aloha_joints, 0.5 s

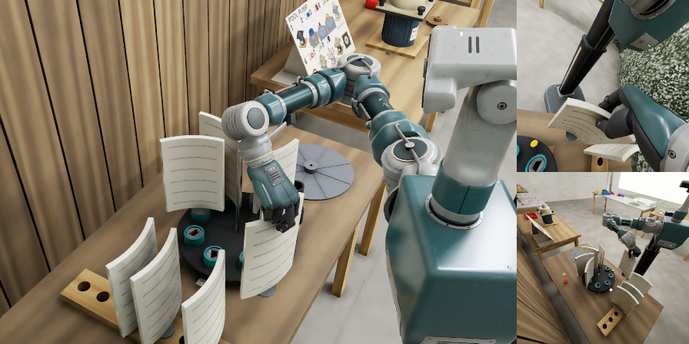R joints 72 83 -70 128 126 -90 -85, 283 -224 1019, 1 0 -100, -66 75 -1, 5, tips 14 37 124, 24 57 126, 6 57 125, -11 42 56, -22 41 51. Torso joints 711. Base. Camera 337 551 1801, -1 -76 -64, -100 -3 4
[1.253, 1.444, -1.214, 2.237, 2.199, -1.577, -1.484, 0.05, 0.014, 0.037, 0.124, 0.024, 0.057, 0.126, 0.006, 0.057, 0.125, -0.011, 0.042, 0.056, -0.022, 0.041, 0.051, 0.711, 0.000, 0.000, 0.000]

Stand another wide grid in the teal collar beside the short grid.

[1.274, 1.747, -1.237, 2.152, 2.273, -1.566, -1.555, 0.00, 0.025, 0.088, 0.087, 0.017, 0.027, 0.110, 0.005, 0.032, 0.108, -0.011, 0.043, 0.055, -0.021, 0.041, 0.052, 0.710, 0.000, 0.000, 0.000]
